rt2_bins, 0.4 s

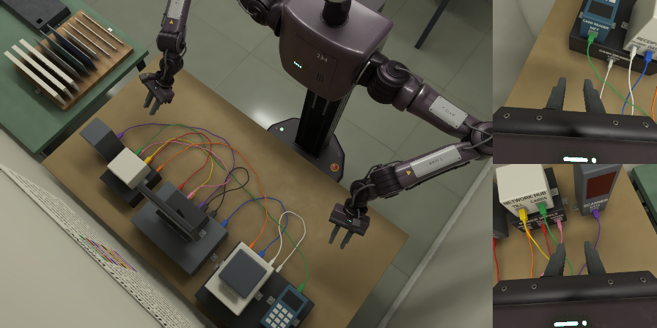R 499 -428 187, 63 -14 -76, -20 -98 0, 29. L 471 392 222, 63 16 -76, 25 -97 0, 27. Base. Camera 807 321 1475, -27 -24 -93, -64 77 -1

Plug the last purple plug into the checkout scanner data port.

0 108 154 153 128 126 116 188 128 129 128 128 128 128 193 128 128 128
